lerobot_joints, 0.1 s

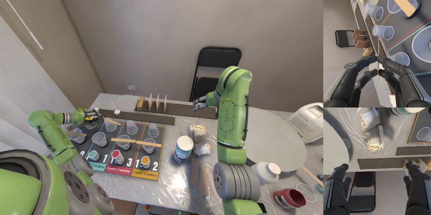R joints -3 -13 92 53 121 146 35, 553 -170 304, 34 2 -94, 0 100 2, 126, tips 18 -74 147, 18 74 147, -18 74 147, -18 -74 147. L joints 54 3 53 47 104 -134 -28, 500 443 179, 57 -56 -60, -50 34 -79, 0, tips 18 6 146, 18 -7 146, -18 -4 146, -18 10 146. Torso joints 678. Base. Camera 110 13 782, 65 9 -75, 14 -99 0
{"right_j1.pos": -3.3, "right_j2.pos": -12.9, "right_j3.pos": 92.0, "right_j4.pos": 52.8, "right_j5.pos": 121.4, "right_j6.pos": 145.9, "right_j7.pos": 34.8, "right_grip.pos": 100, "right_thumb_x.pos": 18.4, "right_thumb_y.pos": -73.8, "right_thumb_z.pos": 146.7, "right_index_x.pos": 18.4, "right_index_y.pos": 73.7, "right_index_z.pos": 146.7, "right_middle_x.pos": -18.4, "right_middle_y.pos": 73.7, "right_middle_z.pos": 146.7, "right_ring_x.pos": -18.4, "right_ring_y.pos": -73.7, "right_ring_z.pos": 146.7, "left_j1.pos": 54.5, "left_j2.pos": 3.3, "left_j3.pos": 53.1, "left_j4.pos": 47.4, "left_j5.pos": 104.5, "left_j6.pos": -133.7, "left_j7.pos": -28.3, "left_grip.pos": 0, "left_thumb_x.pos": 18.5, "left_thumb_y.pos": 6.0, "left_thumb_z.pos": 145.8, "left_index_x.pos": 18.4, "left_index_y.pos": -6.9, "left_index_z.pos": 146.0, "left_middle_x.pos": -18.4, "left_middle_y.pos": -4.4, "left_middle_z.pos": 146.2, "left_ring_x.pos": -18.4, "left_ring_y.pos": 9.9, "left_ring_z.pos": 146.1, "t1.pos": 678.2, "forward.pos": 0.0, "left.pos": 0.0, "turn_left.pos": 0.0}

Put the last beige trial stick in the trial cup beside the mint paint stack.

{"right_j1.pos": -3.4, "right_j2.pos": -12.8, "right_j3.pos": 92.0, "right_j4.pos": 52.7, "right_j5.pos": 121.3, "right_j6.pos": 145.9, "right_j7.pos": 34.8, "right_grip.pos": 100, "right_thumb_x.pos": 18.4, "right_thumb_y.pos": -73.8, "right_thumb_z.pos": 146.7, "right_index_x.pos": 18.4, "right_index_y.pos": 73.6, "right_index_z.pos": 146.7, "right_middle_x.pos": -18.4, "right_middle_y.pos": 73.6, "right_middle_z.pos": 146.7, "right_ring_x.pos": -18.4, "right_ring_y.pos": -73.6, "right_ring_z.pos": 146.7, "left_j1.pos": 60.7, "left_j2.pos": 5.9, "left_j3.pos": 55.4, "left_j4.pos": 36.3, "left_j5.pos": 113.9, "left_j6.pos": -144.2, "left_j7.pos": -19.7, "left_grip.pos": 0, "left_thumb_x.pos": 18.5, "left_thumb_y.pos": 3.4, "left_thumb_z.pos": 144.1, "left_index_x.pos": 18.4, "left_index_y.pos": -3.0, "left_index_z.pos": 144.4, "left_middle_x.pos": -18.4, "left_middle_y.pos": 0.3, "left_middle_z.pos": 144.5, "left_ring_x.pos": -18.4, "left_ring_y.pos": 6.5, "left_ring_z.pos": 144.8, "t1.pos": 678.2, "forward.pos": 0.0, "left.pos": 0.0, "turn_left.pos": 0.0}
